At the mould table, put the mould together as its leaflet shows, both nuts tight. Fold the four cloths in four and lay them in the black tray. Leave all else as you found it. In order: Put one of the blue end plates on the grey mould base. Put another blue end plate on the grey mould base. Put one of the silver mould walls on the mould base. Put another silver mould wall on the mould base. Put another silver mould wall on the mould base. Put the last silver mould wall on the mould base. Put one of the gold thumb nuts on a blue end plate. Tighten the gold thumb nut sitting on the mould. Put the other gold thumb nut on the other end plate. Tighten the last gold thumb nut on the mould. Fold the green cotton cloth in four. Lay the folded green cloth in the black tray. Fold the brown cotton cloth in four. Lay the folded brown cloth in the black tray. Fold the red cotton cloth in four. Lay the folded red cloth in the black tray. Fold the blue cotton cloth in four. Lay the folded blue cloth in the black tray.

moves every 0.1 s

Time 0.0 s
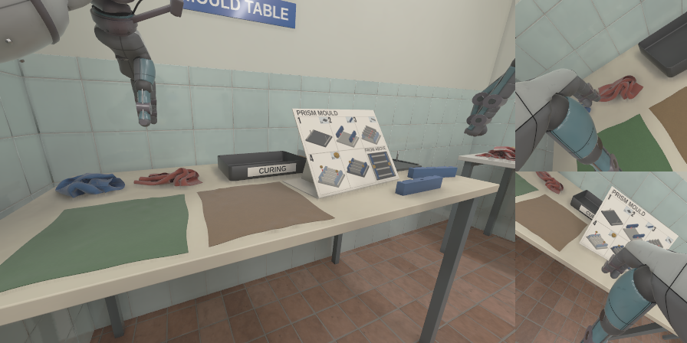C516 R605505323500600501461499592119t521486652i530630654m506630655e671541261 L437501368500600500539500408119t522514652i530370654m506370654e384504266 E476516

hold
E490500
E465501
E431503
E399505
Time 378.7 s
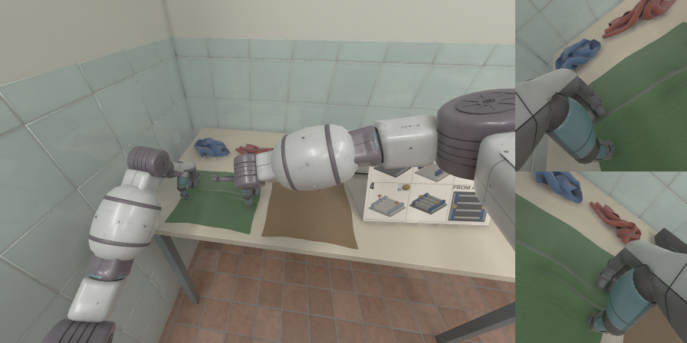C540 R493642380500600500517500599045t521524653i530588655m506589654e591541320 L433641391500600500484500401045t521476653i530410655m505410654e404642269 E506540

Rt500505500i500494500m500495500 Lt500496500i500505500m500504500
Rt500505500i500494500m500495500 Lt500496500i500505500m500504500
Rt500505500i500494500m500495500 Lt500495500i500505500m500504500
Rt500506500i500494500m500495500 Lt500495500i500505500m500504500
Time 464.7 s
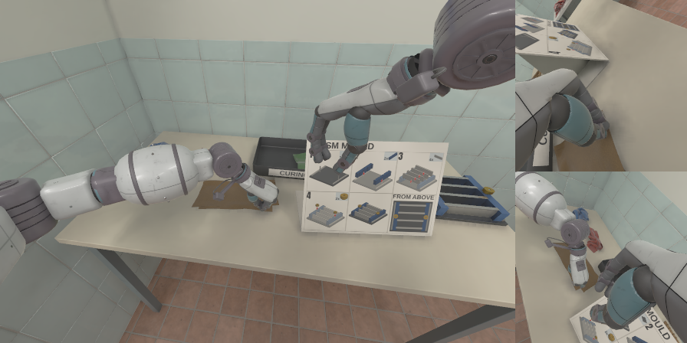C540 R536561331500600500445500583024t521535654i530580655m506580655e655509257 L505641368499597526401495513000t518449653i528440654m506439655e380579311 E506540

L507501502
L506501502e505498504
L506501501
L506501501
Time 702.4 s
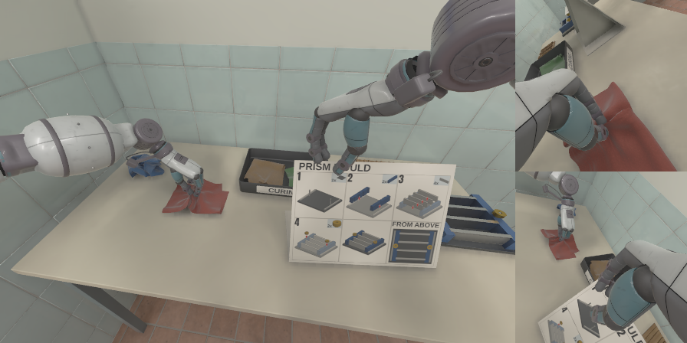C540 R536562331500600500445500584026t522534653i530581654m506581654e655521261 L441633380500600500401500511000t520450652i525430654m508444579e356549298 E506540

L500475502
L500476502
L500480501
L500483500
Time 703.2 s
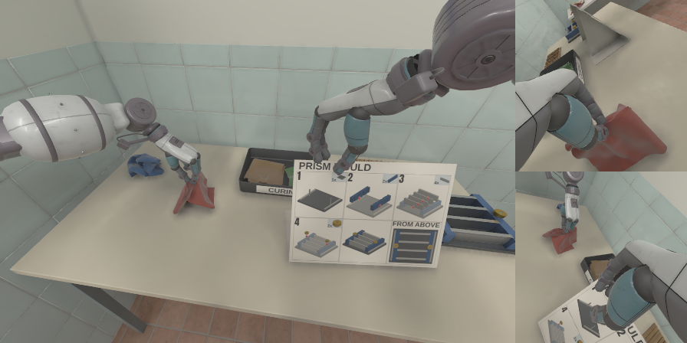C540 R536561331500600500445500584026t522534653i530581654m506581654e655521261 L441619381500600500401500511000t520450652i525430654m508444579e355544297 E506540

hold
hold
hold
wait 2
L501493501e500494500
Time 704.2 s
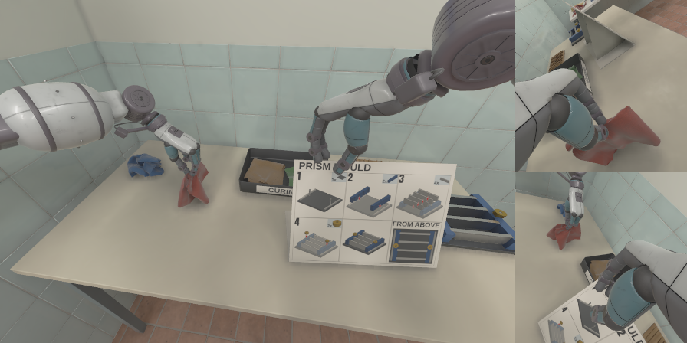C540 R536561331500600500445500584026t522534653i530581654m506581654e655521261 L442610383500600500401500511000t520450652i525430654m508444579e356541298 E506540

L509477517
L512481523
L514486526
L516490529
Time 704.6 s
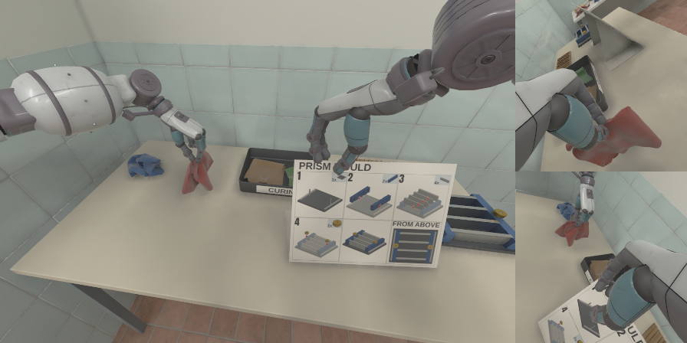C540 R536561331500600500445500584026t522534653i530581654m506581654e655521261 L447602392500600500401500511000t520450652i525430654m508444579e362538304 E506540

L517493530e526496523
L518495530e529496525
L519495530e530498524
L520498528e530500522
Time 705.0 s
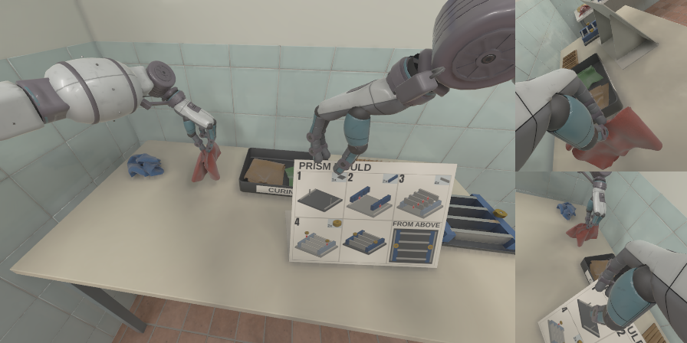C540 R536561331500600500445500584026t522534653i530581654m506581654e655521261 L454600404500600499401500511000t520450652i525430654m508444579e374538314 E506540

L521500528e531501521
L520502526e531502521
L519502524e529503518
L516502520e526503516
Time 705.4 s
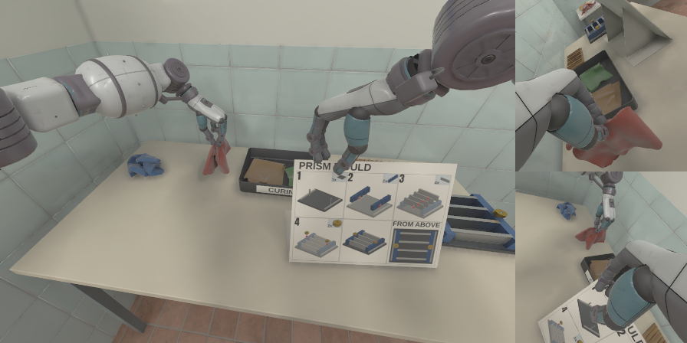C540 R536561331500600500445500584026t522534653i530581654m506581654e655521260 L462601414500600499401500511000t520450652i525430654m508444579e386538322 E506540

L514501517e522501511
L511501513
L508501510
L505501506
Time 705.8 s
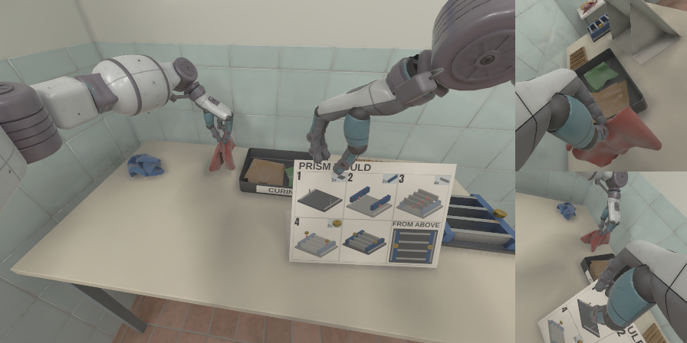C540 R536561331500600500445500584026t522534653i530581654m506581654e655521261 L466601420500600499401500511000t520450652i525430654m508444579e394539326 E506540

hold
hold
hold
hold
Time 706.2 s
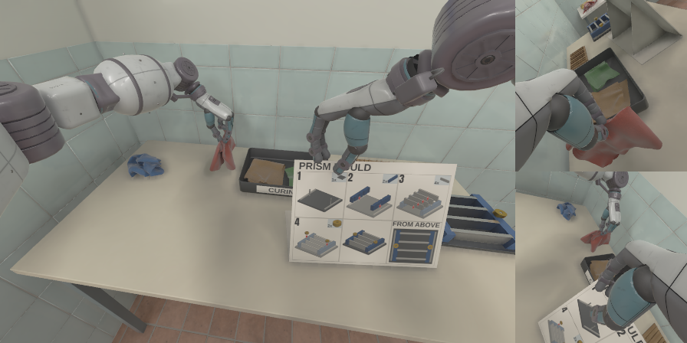C540 R536561331500600500445500584026t522534653i530581654m506581654e655521261 L466601420500600500401500511000t520450652i525430654m508444579e395539327 E506540

hold
hold
hold
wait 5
L505502500
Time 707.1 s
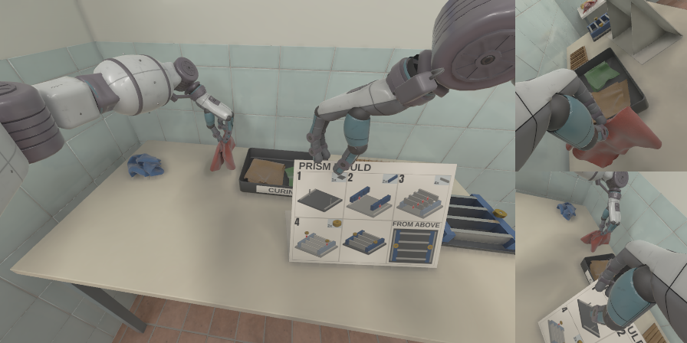C540 R536561331500600500445500584026t522534653i530581654m506581654e655521261 L466601420500600500401500511000t520450652i525430654m508444579e395539327 E506540

L510504499
L516507498
L519507497
L522509496
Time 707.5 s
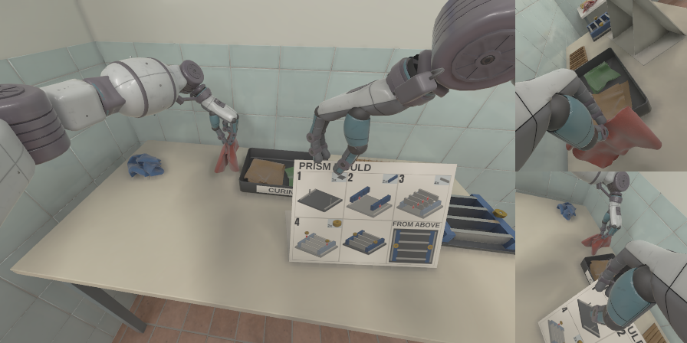C540 R536561331500600500445500584026t522534653i530581654m506581654e655521261 L472604419500600500401500511000t520450652i525430654m508444579e397541328 E506540

L523510496e509502505
L524511497e510501504
L524511497
L523512496
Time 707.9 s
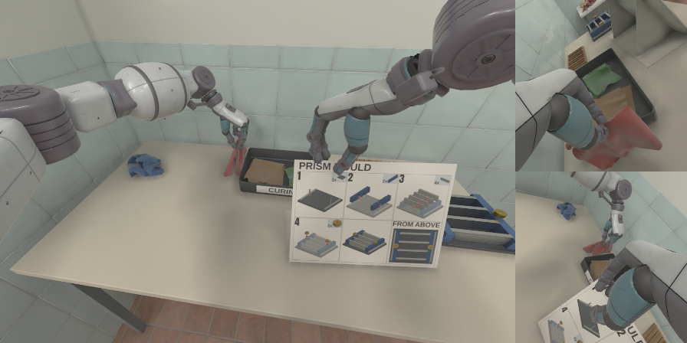C540 R536561331500600500445500584026t522534653i530581654m506581654e655521261 L481608418500600500401500511000t520450652i525430654m508444579e401542329 E506540

L522513496
L522513497
L523512497e512504505
L523512497e512503504
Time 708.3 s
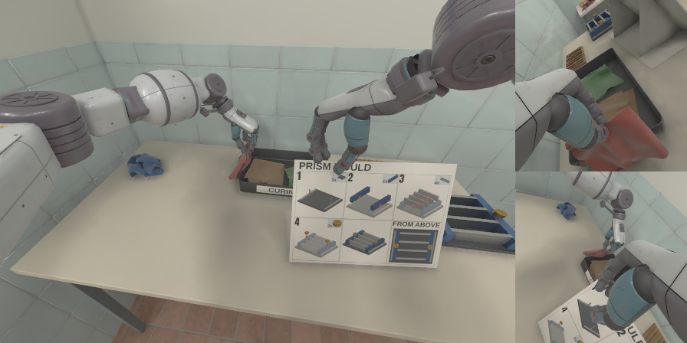C540 R536561331500600500445500584026t522534653i530581654m506581654e655521261 L490613416500600500401500511000t520450652i525430654m508444579e406544331 E506540

L523512497e512504504
L524511497e513505504
L524512497e514505504
L524510497
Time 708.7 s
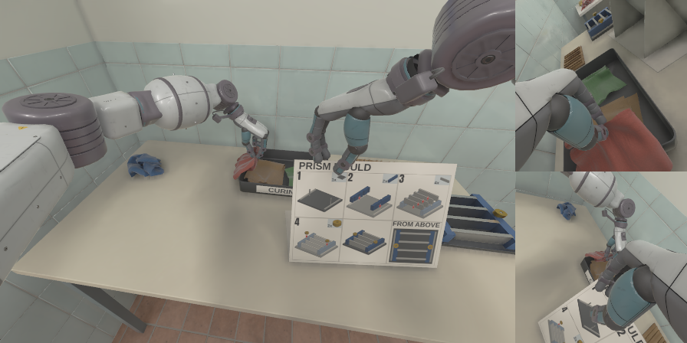C540 R536561331500600500445500584026t522534653i530581654m506581654e655521261 L500617415500600500401500511000t520450652i525430654m508444579e411546333 E506540

L524510497
L524509497
L525507498
L525505497
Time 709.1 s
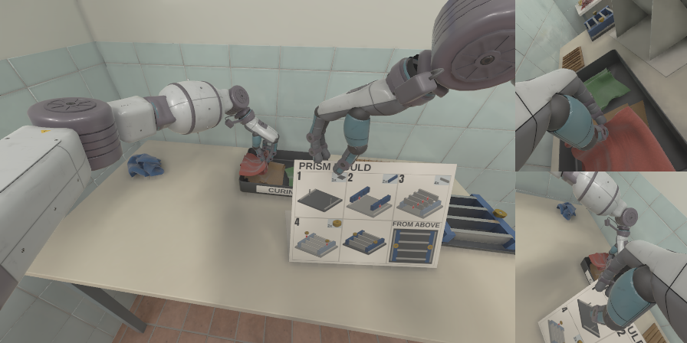C540 R536561331500600500445500584026t522534653i530581654m506581654e655521261 L509621414500600500401500511000t520450652i525430654m508444579e417549334 E506540

L526505497e517500504
L526504497
L526503497
L526503497
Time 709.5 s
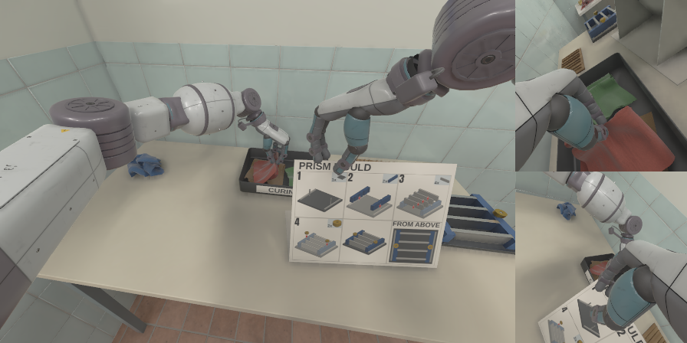C540 R536561331500600500445500584026t522534653i530581654m506581654e655521261 L520623413500600500401500511000t520450652i525430654m508444579e424549336 E506540

L526504497501500500500
L524504497e517500503
L522503497e517499503
L519501498e514500502
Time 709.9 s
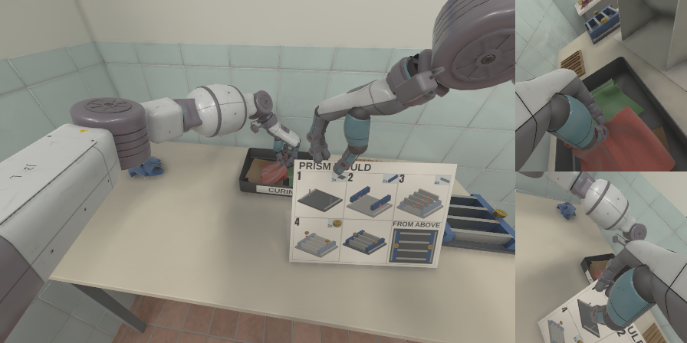C540 R536561331500600500445500584026t522534653i530581654m506581654e655521261 L530624411500600500401500511000t520450652i525430654m508444579e431550336 E506540

L516502498e512502502
L513502499e511502502
L510501499e508501501
Le504500501
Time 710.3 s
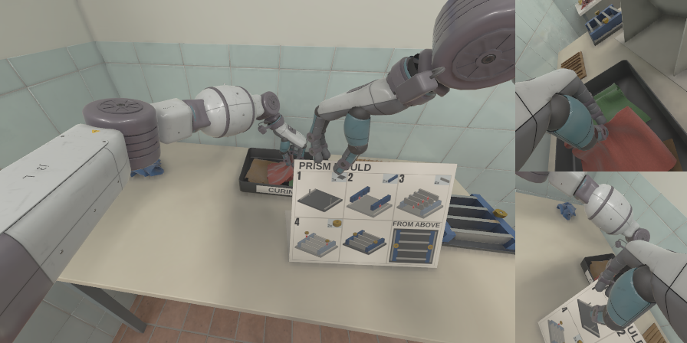C540 R536561331500600500445500584026t522534653i530581654m506581654e655521261 L535625411500600500401500511000t520450652i525430654m508444579e436550337 E506540

L502501499
hold
hold
hold
L504501500
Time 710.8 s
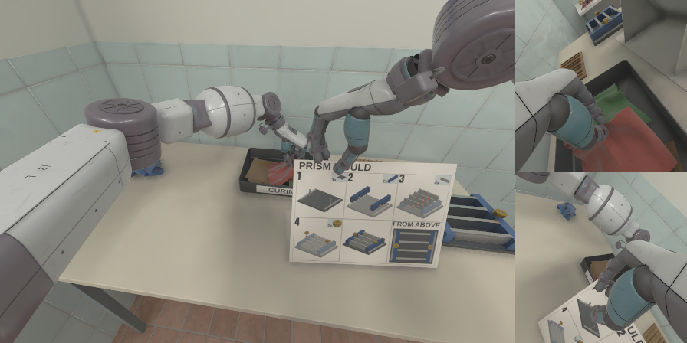C540 R536561331500600500445500584026t522534653i530581654m506581654e655521261 L536625411500600500401500511000t520450652i525430654m508444579e436550337 E506540

L508501500
L513502500
L514502500
L517503499
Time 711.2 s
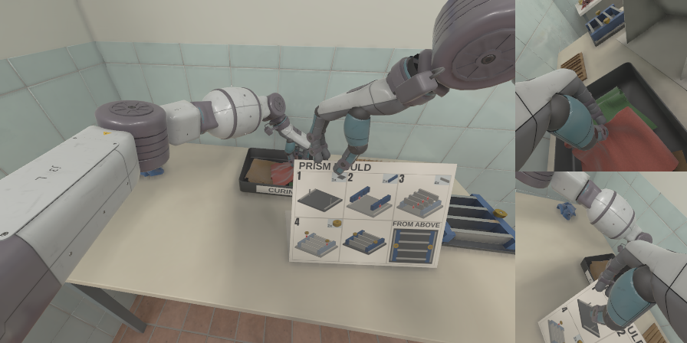C540 R536561331500600500445500584026t522534653i530581654m506581654e655521261 L541626411500600500401500511000t520450652i525430654m508444579e440551337 E506540

L519503499
L520503500
L519503500e521501501
L519504500e520501500
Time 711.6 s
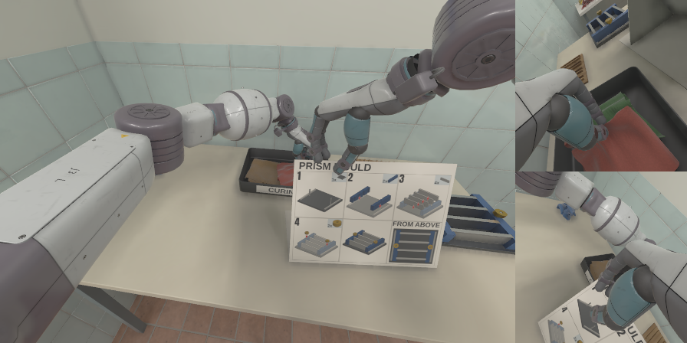C540 R536561331500600500445500584026t522534653i530581654m506581654e655521261 L548627411500600500401500511000t520450652i525430654m508444579e448553337 E506540

L519504500e520502499
L517505499e519504500
L516503500
L513504500
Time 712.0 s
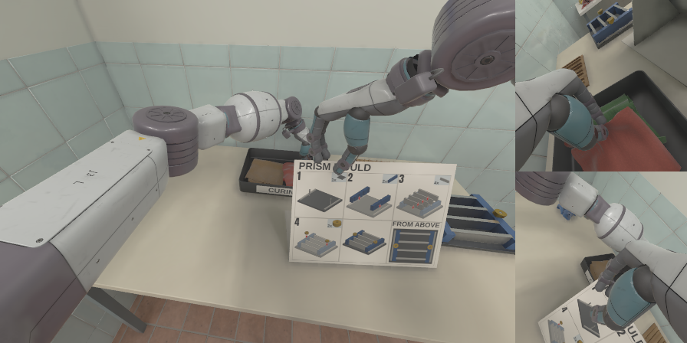C540 R536561331500600500445500584026t522534653i530581654m506581654e655521261 L555629410500600500401500511000t520450652i525430654m508444579e455554336 E506540

L511503500
L508502500
L507501500
hold
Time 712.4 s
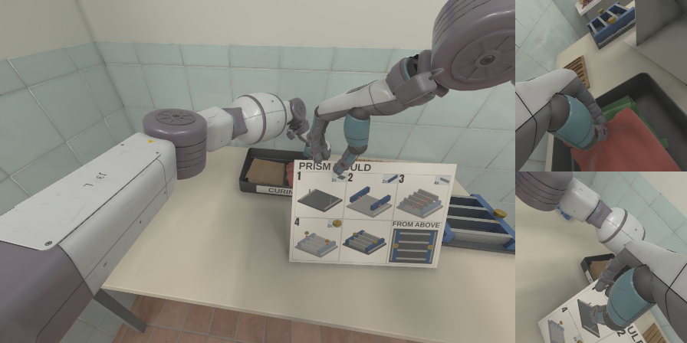C540 R536561331500600500445500584026t522534653i530581654m506581654e655521261 L559630410500600500401500511000t520450652i525430654m508444579e460555336 E506540

hold
L500500500
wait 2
Lt504481492i503520491m500501501
Lt503495497i501507496m500499504
L500499500t502511501i499493500m500503508
